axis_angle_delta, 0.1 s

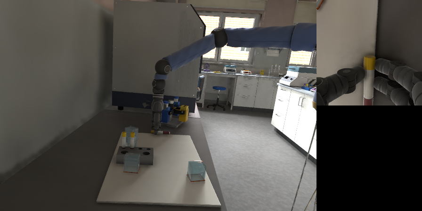R 853 -408 28, 1 20 -98, -4 -98 -20, 12, tips 0 -17 176, 15 17 178, -15 17 178. Base. Camera 922 786 463, -6 -97 -24, -100 4 7

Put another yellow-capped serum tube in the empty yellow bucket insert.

position: 0.1 0.0 0.6; gripper: 0.0; thumb: 0.0 0.7 -0.3; index: 0.0 -0.6 -0.2; middle: 0.0 -0.6 -0.2
base: 0.0 0.0 0.0
